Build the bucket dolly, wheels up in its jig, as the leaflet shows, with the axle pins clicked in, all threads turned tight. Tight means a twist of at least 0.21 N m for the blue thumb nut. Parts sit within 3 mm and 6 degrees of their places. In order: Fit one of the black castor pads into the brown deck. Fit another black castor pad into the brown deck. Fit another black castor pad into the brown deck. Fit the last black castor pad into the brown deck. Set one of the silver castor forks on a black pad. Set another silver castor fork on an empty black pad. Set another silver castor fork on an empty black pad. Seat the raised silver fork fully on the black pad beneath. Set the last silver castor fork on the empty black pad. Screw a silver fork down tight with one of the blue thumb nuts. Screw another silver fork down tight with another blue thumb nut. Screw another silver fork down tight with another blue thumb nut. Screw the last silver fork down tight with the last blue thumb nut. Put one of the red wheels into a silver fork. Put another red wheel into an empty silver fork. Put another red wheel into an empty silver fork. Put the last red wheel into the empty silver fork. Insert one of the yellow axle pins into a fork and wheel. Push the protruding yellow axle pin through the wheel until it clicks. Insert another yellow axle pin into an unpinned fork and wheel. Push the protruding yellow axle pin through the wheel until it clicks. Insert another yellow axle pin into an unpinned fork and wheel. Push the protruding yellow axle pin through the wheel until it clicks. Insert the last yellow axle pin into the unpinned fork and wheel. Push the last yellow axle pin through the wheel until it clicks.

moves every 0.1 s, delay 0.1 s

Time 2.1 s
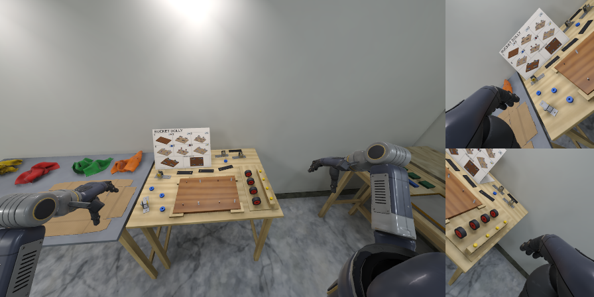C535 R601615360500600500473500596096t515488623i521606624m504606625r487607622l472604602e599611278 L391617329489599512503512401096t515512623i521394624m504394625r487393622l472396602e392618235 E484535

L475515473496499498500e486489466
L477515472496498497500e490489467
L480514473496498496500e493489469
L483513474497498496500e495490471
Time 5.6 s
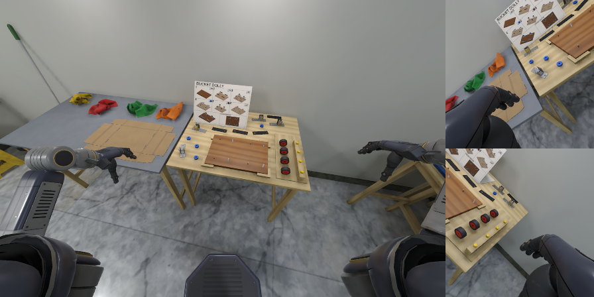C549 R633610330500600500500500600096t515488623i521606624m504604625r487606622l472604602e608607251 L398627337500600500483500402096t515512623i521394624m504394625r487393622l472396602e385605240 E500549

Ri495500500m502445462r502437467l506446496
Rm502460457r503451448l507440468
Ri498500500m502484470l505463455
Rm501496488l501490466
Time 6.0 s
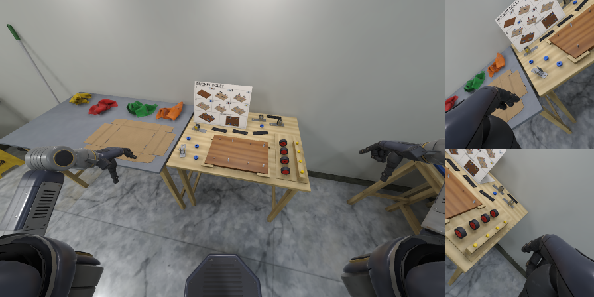C549 R633610330500600500500500600071t515488623i516604624m506545585r490540580l478541585e608607251 L398627337500600500483500402096t515512623i521394624m504394625r487393622l472396602e385605240 E500549

Rm500499494l500500486
Rt500501500i500499500m500500495r500500495l500501494
R497501501t500509501i500491501 L502502498500501500500
R491505503t500514501i500488501 L507506496500502500500
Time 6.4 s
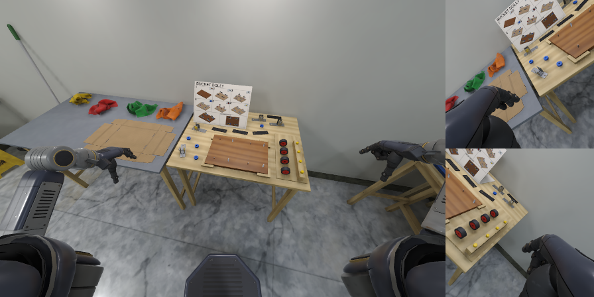C549 R633610330500600500500500600069t515489623i515604624m506544575r490540568l478539561e608607251 L398627337500600500483500402096t515512623i521394624m504394625r487393622l472396602e386605240 E500549

R483509506t500514499i500485495 L512512494500504500500
R476513509t500512493i500486489 L517517491500506500500
R468518513t500513485i500487483 L523524488500508500500
R462522515500501500500t501510485i501490488 L528529485500510500500
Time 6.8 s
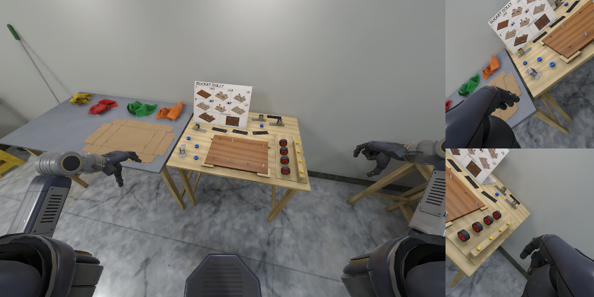C549 R625615334500600500500500600040t515508620i516583617m506544574r490540566l479539560e603612253 L404633334500600500475500403096t515512623i521394624m504394625r487393622l472396602e390610236 E500549

R459524517t500504491i500497494 L530530485500511500500e517514486
R458524517t500501497i500501500 L528527486500510500500
R457524517501501500500t500506498i501497499m500500499r500500499l500500499 L522522489500508500500
R457524517t500503499i500498500m500500501r500501500e481513503 L516516492500505500500
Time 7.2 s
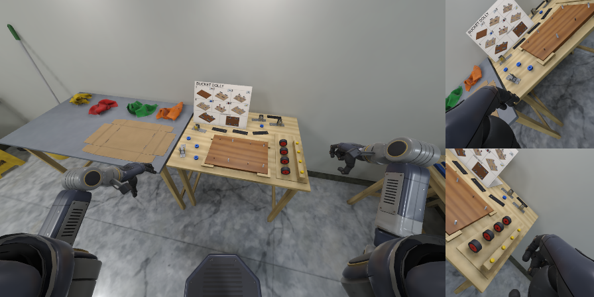C549 R607626341500600500501500600030t516515608i516578608m506544574r490540566l479539560e594620255 L417646328500600500461500408096t515512623i521394624m504394625r487393622l472396602e397616231 E500549

R458524517500501500500t500503499i500496498m500500499r500500499e484510504 L509509495500503500500
R458525517t500500499i499500500m500500501r500500501e483510505 L503503497
R458525517i500501500l501500501e483509506
R458524517501501500500e484508507
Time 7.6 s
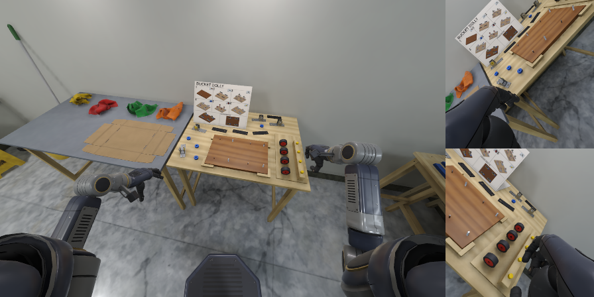C549 R588637350500600500503500600025t516519607i516574607m506544574r490540566l478539559e586624257 L420650327500600500457500410096t515512623i521394624m504394625r487393622l472396602e399617229 E500549

R458524517
R458524517r500500499
R461523516500501500500
R464521514
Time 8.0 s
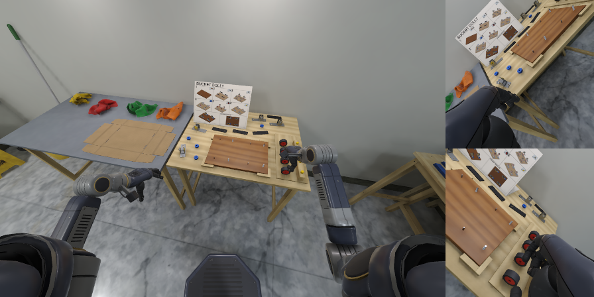C549 R570648358500600500504500600026t516518606i516576607m506544575r490540566l479539560e581626261 L420650326500600500457500410096t515512623i521394624m504394625r487393622l472396602e399617229 E500549

R471517511
R480512508
R489506504
R496502500
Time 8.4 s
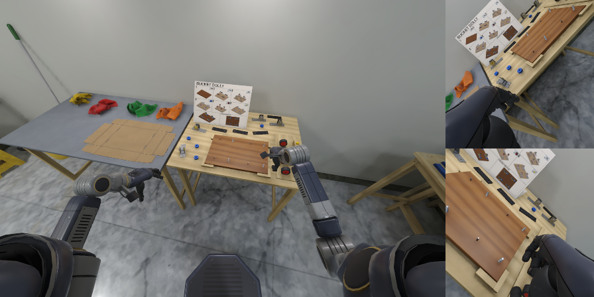C549 R558655362500600500504500600026t516518606i516576607m506544575r490540566l479539560e578626264 L420650326500600500457500410096t515512623i521394624m504394625r487393622l472396602e399617229 E500549

hold
R501499499
hold
B502499500
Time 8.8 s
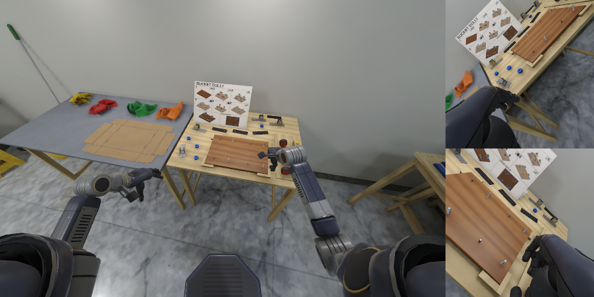C549 R558655363500600500504500600026t516518606i516576607m506544575r490540566l479539560e578627264 L420650326500600500457500410096t515512623i521394624m504394625r487393622l472396602e399617229 E500549

B508498501
B517495502
B526493503
B534490503
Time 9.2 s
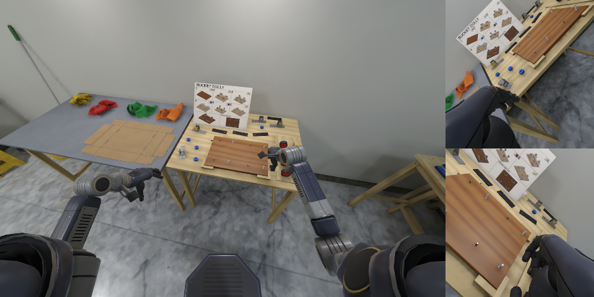C549 R558654363500600501504499600026t516518606i516576607m506544575r490540566l479539560e579627266 L420649327500600501457500410096t515512623i521394624m504394625r487393622l472396602e400617231 E500549

B540489504
R501501501 B546487505
B551486505
B554485506
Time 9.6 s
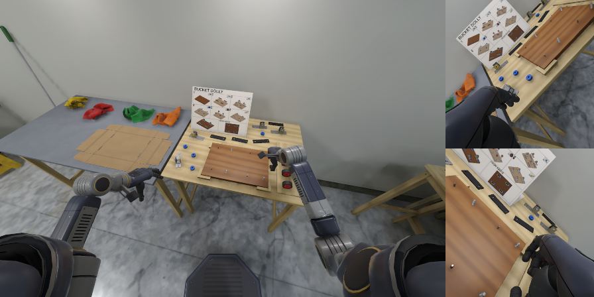C549 R558655363500600500504500600026t516518606i516576607m506544575r490540566l479539560e578626265 L420650327500600500457500410096t515512623i521394624m504394625r487393622l472396602e399617230 E500549

B557484506
B558483506
B558484506
B557485506
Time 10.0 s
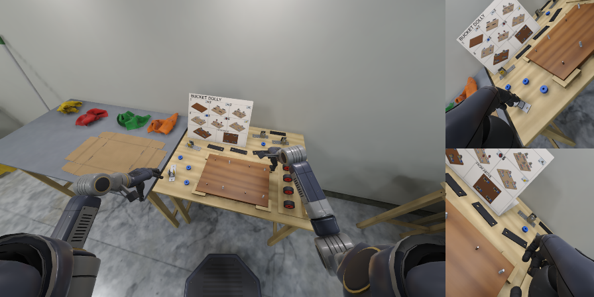C549 R558655363500600500504500600026t516518606i516576607m506544575r490540566l479539560e578626264 L420650326500600500457500410096t515512623i521394624m504394625r487393622l472396602e399617229 E500549

B554485505
B550486505
B545487505
B539489504
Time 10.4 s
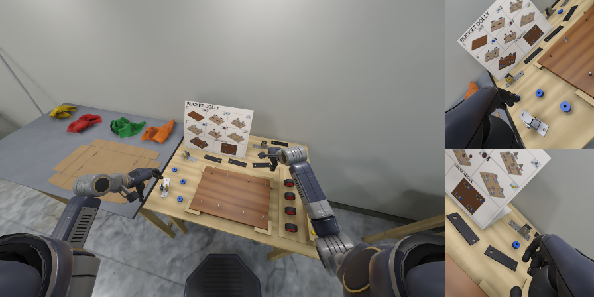C549 R558655362500600500504500600026t516518606i516576607m506544575r490540566l479539560e578627263 L420650326500600500457500410096t515512623i521394624m504394625r487393622l472396602e399617228 E500549

B532491503
B524493503
B516495502
B508498501
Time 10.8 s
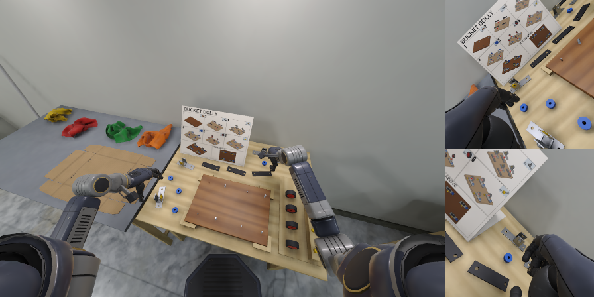C549 R558655362500600500504500600026t516518606i516576607m506544575r490540566l479539560e578627263 L420650326500600500457500410096t515512623i521394624m504394625r487393622l472396602e399617228 E500549

hold
hold
hold
hold
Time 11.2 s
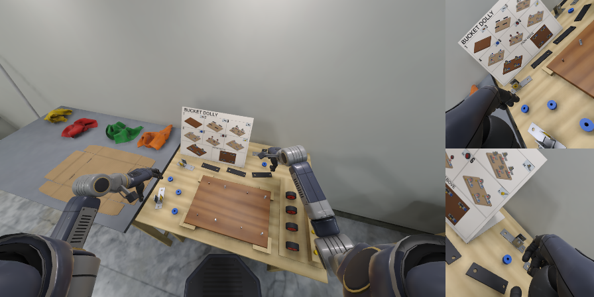C549 R558655363500600500504500600026t516518606i516576607m506544575r490540566l479539560e578627265 L420649326500600500457500410096t515512623i521394624m504394625r487393622l472396602e399617230 E500549

hold
R500505501
R500511501
R499517501
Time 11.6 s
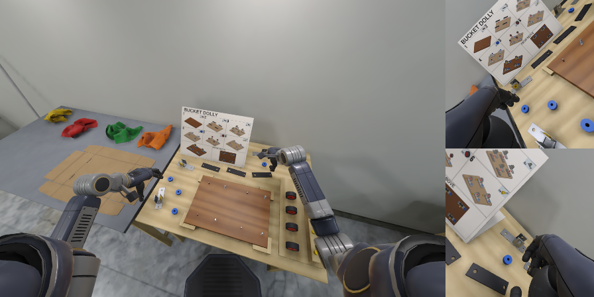C549 R558657363500600500504500600026t516518606i516576607m506544575r490540566l479539560e577627264 L420650326500600500457500410096t515512623i521394624m504394625r487393622l472396602e399617229 E500549

R499523502
R499532505500499500500
R499538506
R499536506
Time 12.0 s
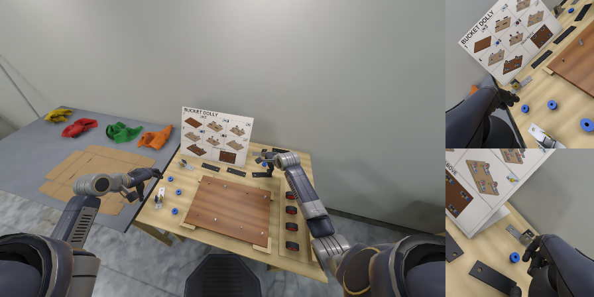C549 R557671365500600499503501600026t516518606i516576607m506544575r490540566l479539560e575628264 L420650326500600500457500410096t515512623i521394624m504394625r487393622l472396602e399617229 E500549

R500531505
R500523503
R500516501
R499508500
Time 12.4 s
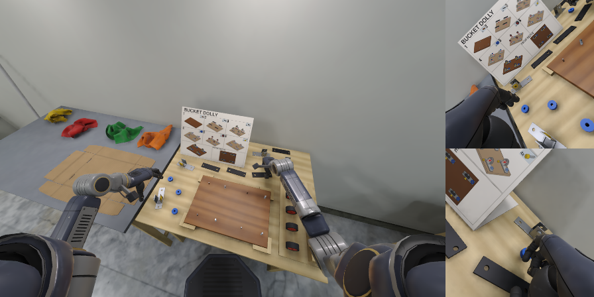C549 R557682367500600500503500600026t516518606i516576607m506544575r490540566l479539560e574628265 L420650326500600500457500410096t515512623i521394624m504394625r487393622l472396602e399617229 E500549

R500502499
hold
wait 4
R500498498
hold
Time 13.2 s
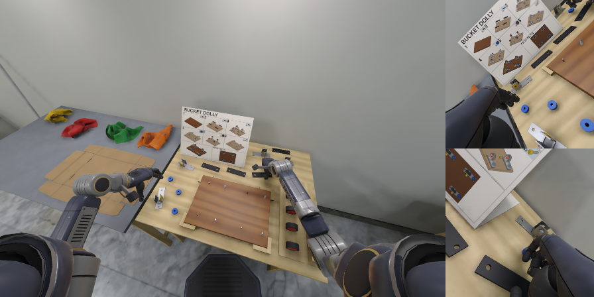C549 R557682367500600500503500600026t516518606i516576607m506544575r490540566l479539560e574628264 L420650326500600500457500410096t515512623i521394624m504394625r487393622l472396602e399617229 E500549

hold
hold
R499507498501498500500e504499501
R498514498501496500500e503499500
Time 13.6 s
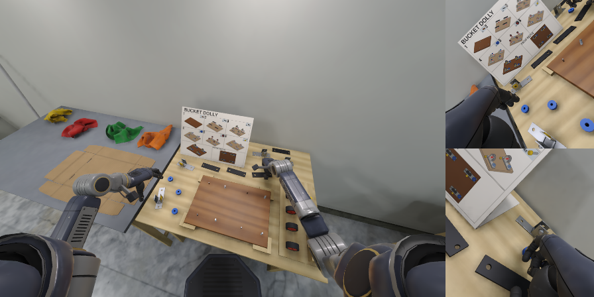C549 R556683367500600500502500600026t516518606i516576607m506544575r490540566l479539560e575628264 L420650326500600500457500410096t515512623i521394624m504394625r487393622l472396602e399617229 E500549

R499515498500497500500
R499513498500498500500
R499510498
R499507499
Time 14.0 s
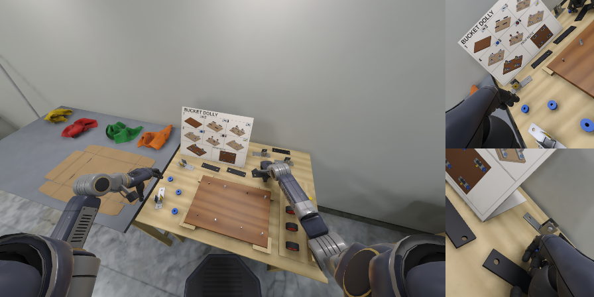C549 R556689366500600500499500600026t516518606i516576607m506544575r490540566l479539560e574628264 L420650326500600500457500410096t515512623i521394624m504394625r487393622l472396602e399617229 E500549

R500504499
hold
R501500499
Ri500500501
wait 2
Rt501504500i500495500
hold
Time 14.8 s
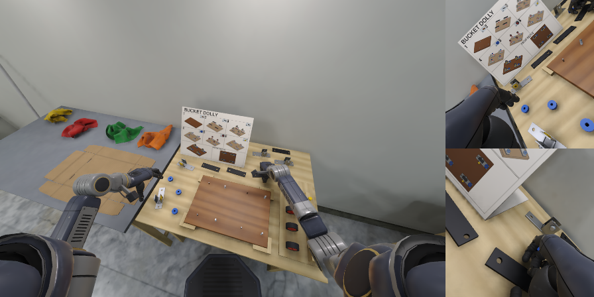C549 R556690367500600501499499600026t516519606i517575607m506544575r490540566l479539560e574628264 L420650326500600500457500410096t515512623i521394624m504394625r487393622l472396602e399617229 E500549

Ri501495500
Rt500502500i500495500
hold
Rt500503500i500496500
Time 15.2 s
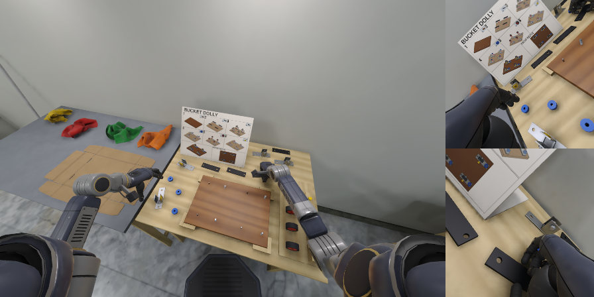C549 R556690367500600501499499600018t517523606i517568607m506544575r490540566l479539560e574628264 L420650326500600500457500410096t515512623i521394624m504394625r487393622l472396602e399617229 E500549

Rt500503500i500498500
Rt500501500m500500499l500500499
Rt500502499i500497499m500500498r500500498l500500498
Rt501503499i501495499m500500497
Rm500500497r500500498l500500498
Rt500504499m500500497r500501498l500501498
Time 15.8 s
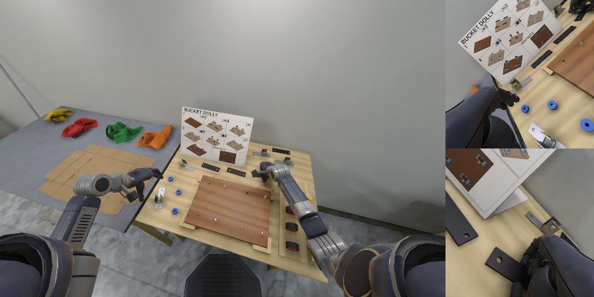C549 R556690367500600501499499600016t517524606i517567608m506544572r490540564l479539558e574628264 L420650327500600500457500410096t515512623i521394624m504394625r487393622l472396602e399617229 E500549

Ri501494498m500500497r500501498
Rt500505498i501493498r500501498l500501498
hold
R500496499t500506498i501492497m500500498r499501498l500500498
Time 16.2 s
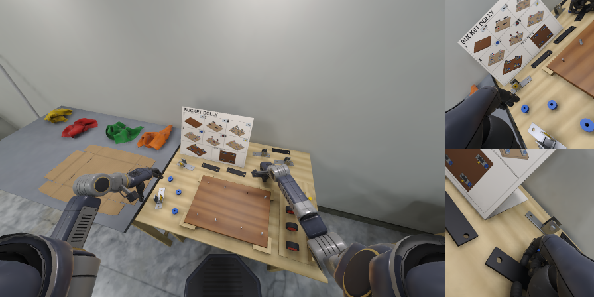C549 R556690367500600501499499600016t517525607i518567608m506544569r490541562l479540555e574628265 L420650327500600500457500410096t515512623i521394624m504394625r487393622l472396602e399617230 E500549

R500490499
R499484496500497500500t500508497i501491496m500500498r500501498l500500498
R497482490500492501500t501509496i502489495m500500498r500501498
R496483485500488501500
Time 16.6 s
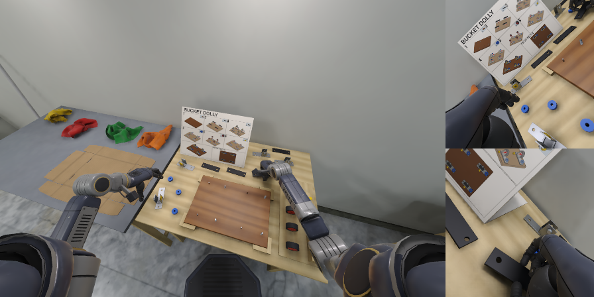C549 R555685364500600500493500600016t517525607i517567608m506544566r490542559l478540553e575628262 L420650326500600500457500410096t515512623i521394624m504394625r487393622l472396602e399617229 E500549

R495485482500484500500t500511496i502488495m500501498r500500498l500501499
R494487481500481500500
R495488481500481501500t500512495i502487494l500501499
R495489482499481501500e509498493
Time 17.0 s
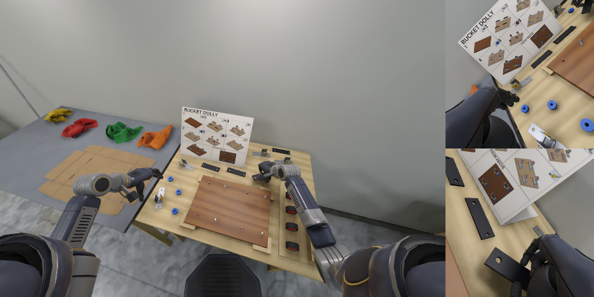C549 R553679357499600501467499595016t517525607i517567608m506545564r490542557l478541552e576629256 L420650326500600500457500410096t515512623i521394624m504394625r487393622l472396602e399617229 E500549

R494490482499481501500m500500499r500501498l501500499e511497496
R495491482499481501500e510497497
R495491483499481501500e509496498
R496491483500481500500e509496500
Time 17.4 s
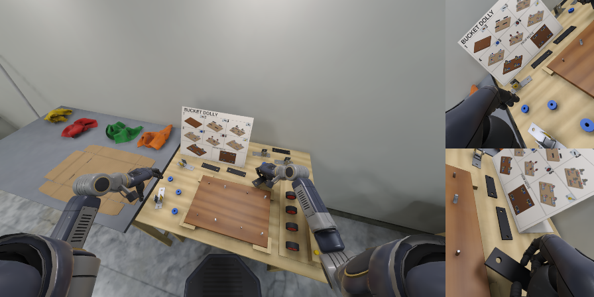C549 R550675349498600499442500581016t517525607i517567608m506545564r490543556l479542551e579628254 L420649327500600500457500410096t515512623i521394624m504394625r487393622l472396602e399617229 E500549

R495492483500481500500
R495493483499481501500
R496493484499482501500
R495493484499482501500
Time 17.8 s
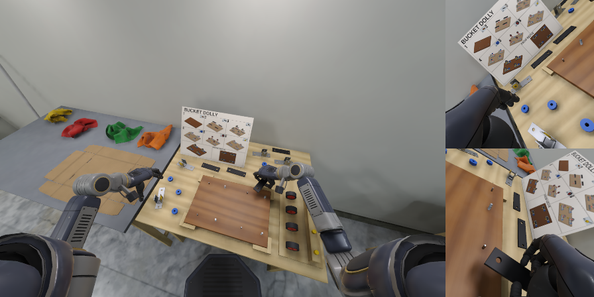C549 R548672342498600499421499561016t517525607i517567608m506545564r490543556l479542551e583627254 L420649327500600500457500410096t515512623i521394624m504394625r487393622l472396602e399617230 E500549

R495494483499481500500
R495495483499481500500
R494495484499481500500
R495495484499481500500
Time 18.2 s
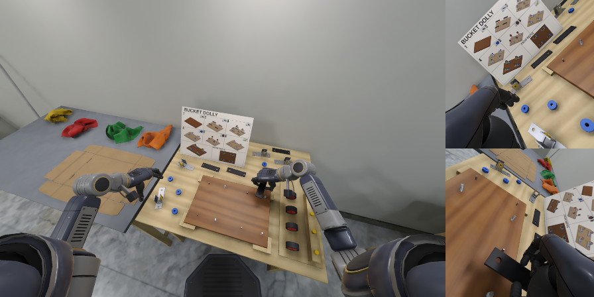C549 R545669335499600497407500536016t517525607i517567608m506545564r490543556l479542551e586625256 L420649327500600500457500410096t515512623i521394624m504394625r487393622l472396602e399617230 E500549

R495496483499481501500
R495497483499481501500e509493507
R495498483499482500500
R495498483499482500500
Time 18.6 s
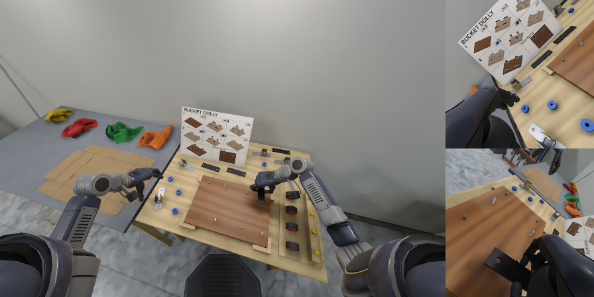C549 R543668328500600496400500508016t517525607i517567608m506545564r490543556l479542551e589622258 L420649327500600500457500410096t515512623i521394624m504394625r487393622l472396602e399617229 E500549

R494499483499481500500
R494499483499481500500
R495500483500481500500
R495500483500481500500
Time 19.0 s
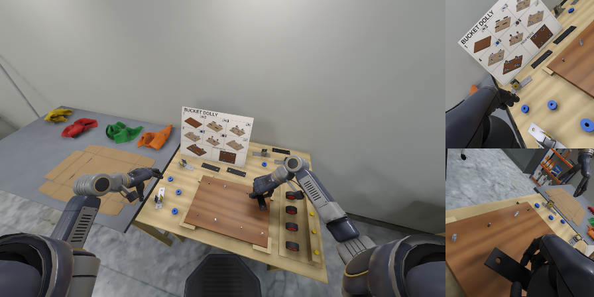C549 R541668321501600495402500479016t517525607i517567608m506545564r490543556l479542551e590621261 L420650326500600500457500410096t515512623i521394624m504394625r487393622l472396602e399617229 E500549

R494501483499482500500
R494502482499482499500
R495503482499481499500e503495509
R495503483499481500500e503495510
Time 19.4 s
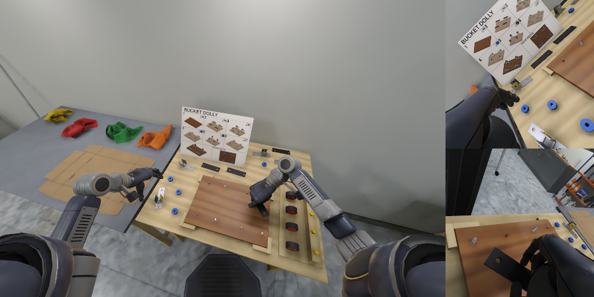C549 R538669314503600495412501452016t517525607i517567608m506545564r490543556l479542551e591619264 L420649327500600500457500410096t515512623i521394624m504394625r487393622l472396602e399617229 E500549

R494503482499481500500e501496508
R494504482500481500500
R494504481500482500500
R494505481500482499500
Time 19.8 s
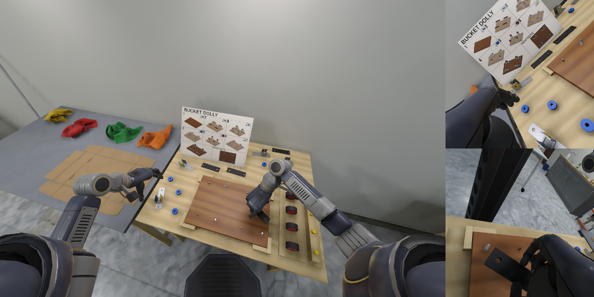C549 R536671306505600496429500429016t517525607i517567608m506545564r490543556l479542551e591618267 L420650326500600500457500410096t515512623i521394624m504394625r487393622l472396602e399617229 E500549

R494505480499481499500
R494506480499481500500
R493507480500481500500
R493508480500482499500
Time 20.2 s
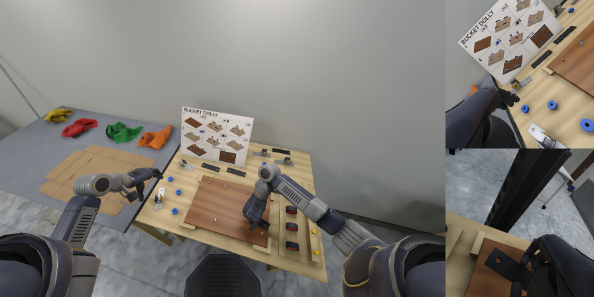C549 R533674298507600497453501412016t517525607i517567608m506545564r490543556l479542551e590618270 L420650326500600500457500410096t515512623i521394624m504394625r487393622l472396602e399617229 E500549

R494509481500484499500
R496510486500487500500
R498510492500490500500
R500507496499494500500
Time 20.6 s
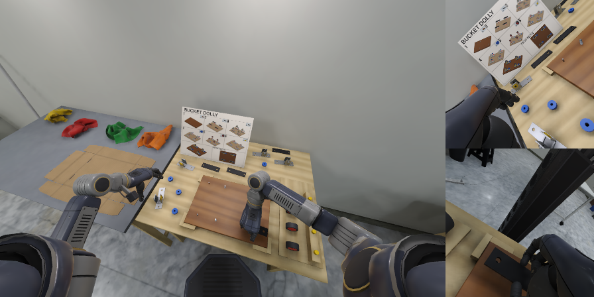C549 R531678292508600499472501404016t517525607i517567608m506545564r490543556l479542551e588619272 L420650327500600500457500410096t515512623i521394624m504394625r487393622l472396602e399617230 E500549

hold
hold
hold
R499500498502499502500
R498500497503498503500t499513494m500500499
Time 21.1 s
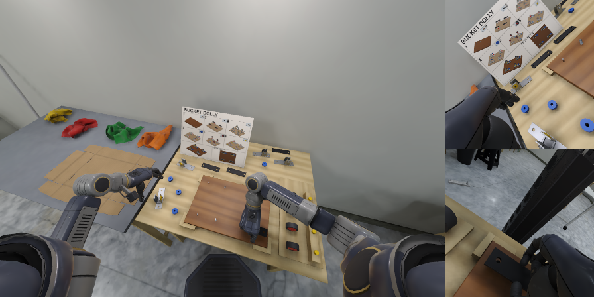C549 R531679292508600498474500403016t517525607i517567608m506545564r490543556l479542551e588619272 L420650327500600500457500410096t515512623i521394624m504394625r487393622l472396602e399617229 E500549

hold
hold
R501502499
R501504499
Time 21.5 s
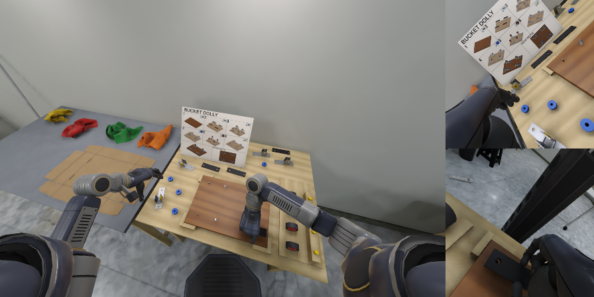C549 R530679291506600501475502403016t516525607i517567608m506545563r490543556l479542551e588619271 L420650327500600500457500410096t515512623i521394624m504394625r487393622l472396602e399617230 E500549

R501506499
R500507499
R500507499
R500507499
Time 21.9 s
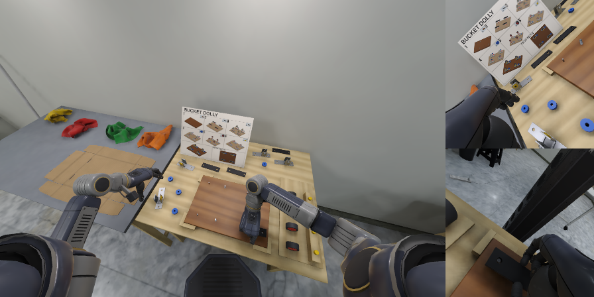C549 R530682291506600500475502403016t516525607i517567608m506545563r490543556l479542551e587619271 L420650327500600500457500410096t515512623i521394624m504394625r487393622l472396602e399617229 E500549

R501507499
R501507499
R500505499
R500503499
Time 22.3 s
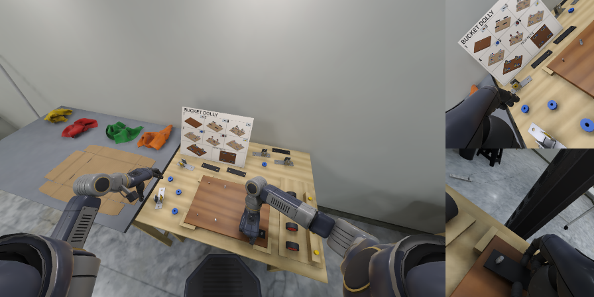C549 R530685291506600500475502403016t516525607i517567608m506545563r490543556l479542551e587620271 L420650327500600500457500410096t515512623i521394624m504394625r487393622l472396602e399617229 E500549

R500502499
hold
hold
hold
Lt517491502i501493497m500497500
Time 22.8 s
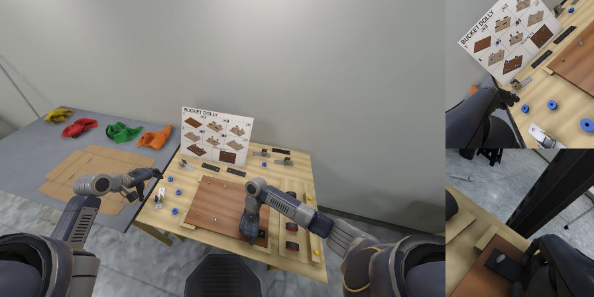C549 R530686291506600500475502403016t516525607i517567608m506545563r490543556l479542551e586620271 L420650327500600500457500410096t515512623i521394624m504394625r487393622l472396602e399617230 E500549

Lt548461497i502480490m500484497r499493498l499498499
Lt559431479i504471482m500471491r498479491l496494496
Lt536413459i505470476m500463482r497474486l492488490
Lt497423456m500471481r496474481l491486488
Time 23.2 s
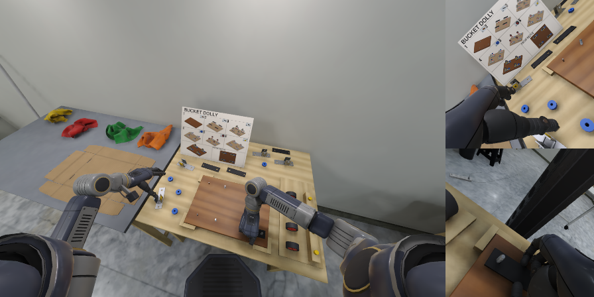C549 R530686291506600500475502403016t516525607i517567608m506545563r490543556l479542551e586620271 L420650327500600500457500410066t579446604i525366607m504363616r486373613l468390599e399617229 E500549

Lt481453472l492487487
Rt501512495 Li500497496m501494494r499494495l496495494
Lt491495499i501502502m500506506r500501502l498498497
Lt493506509i502508508m500547524r501526517l500508506
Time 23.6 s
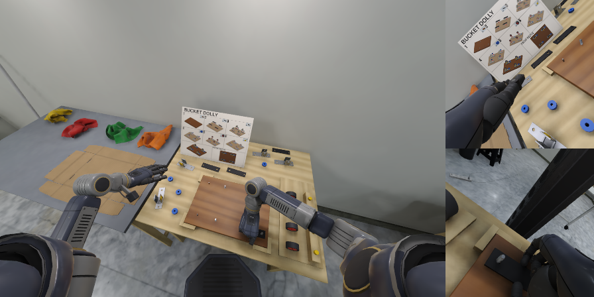C549 R530686291506600500475502403016t516525607i517567608m506545563r490543556l479542551e586620271 L420650327500600500457500410029t560399577i526362603m504349605r483359602l461381591e399617229 E500549

Lt488513515i503517513m501597506r505579512l506544515
Lt481519515i502523514m501599456r507598471l514576493
Lt478515509m501558438r505568443l516568458
Lt485509504r502523451l515531450
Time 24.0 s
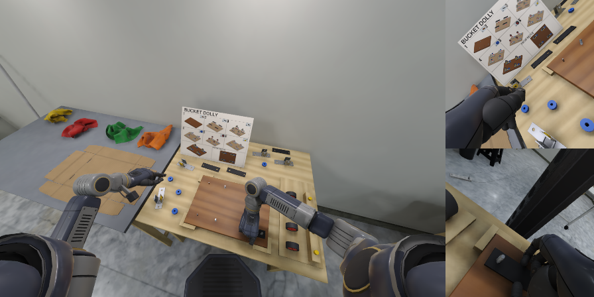C549 R530686291506600500475502403016t516525607i517567608m506545563r490543556l479542551e586620271 L420650327500600500457500410000t539417594i529388622m505460578r490462583l474459585e399617229 E500549

Lt494504500i500502500l505504473
Lt500503500i500499499m500500496r500500495l500500493
Rt501509497i502490496 Lr500499495l500499497
Rt500503499i500496499 Lt500501500
